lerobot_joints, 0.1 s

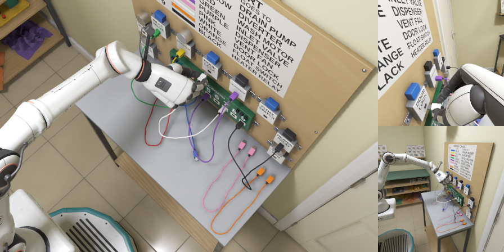R joints -9 24 87 136 -63 -11, 815 -53 287, 71 -5 -71, -8 -100 -1, 4, tips 21 47 177, 22 82 179, 9 64 89, -15 61 79, -32 60 72. Torso joints 493. Base. Camera 362 -459 1368, 27 27 -92, 69 -72 -1
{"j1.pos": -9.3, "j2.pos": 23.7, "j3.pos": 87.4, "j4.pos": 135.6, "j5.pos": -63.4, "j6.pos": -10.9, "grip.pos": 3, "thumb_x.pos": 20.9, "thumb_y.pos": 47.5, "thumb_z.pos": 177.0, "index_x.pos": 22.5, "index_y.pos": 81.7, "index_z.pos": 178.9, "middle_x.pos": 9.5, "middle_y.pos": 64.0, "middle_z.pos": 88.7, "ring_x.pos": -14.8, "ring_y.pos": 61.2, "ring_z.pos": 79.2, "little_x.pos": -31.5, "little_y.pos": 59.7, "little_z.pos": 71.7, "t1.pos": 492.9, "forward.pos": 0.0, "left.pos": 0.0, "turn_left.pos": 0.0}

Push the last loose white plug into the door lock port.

{"j1.pos": -9.3, "j2.pos": 23.7, "j3.pos": 87.4, "j4.pos": 135.6, "j5.pos": -63.4, "j6.pos": -10.9, "grip.pos": 0, "thumb_x.pos": 22.1, "thumb_y.pos": 58.0, "thumb_z.pos": 174.7, "index_x.pos": 24.0, "index_y.pos": 71.2, "index_z.pos": 175.8, "middle_x.pos": 9.4, "middle_y.pos": 64.0, "middle_z.pos": 88.9, "ring_x.pos": -14.7, "ring_y.pos": 61.0, "ring_z.pos": 79.2, "little_x.pos": -31.3, "little_y.pos": 59.6, "little_z.pos": 71.4, "t1.pos": 492.9, "forward.pos": 0.1, "left.pos": 0.1, "turn_left.pos": 0.0}
